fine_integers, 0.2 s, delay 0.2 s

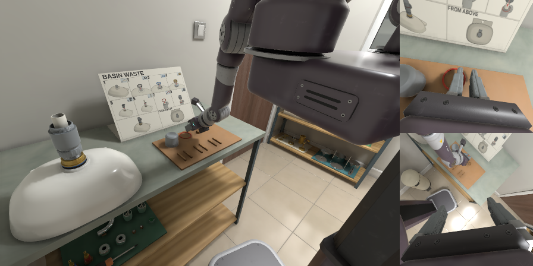R 319 -140 418, 26 35 -90, 94 -31 15, 94. L 526 165 44, 73 22 -65, 29 -96 0, 19. Camera -181 443 458, 78 -37 -50, -39 -92 6
31863,-13993,41833,-23541,-17696,-6453,9400,52608,16533,4374,-27108,-4080,-12581,1903

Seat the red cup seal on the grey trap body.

31867,-13974,41828,-23550,-17704,-6457,9400,52607,16453,3133,-27158,-4003,-12602,1903
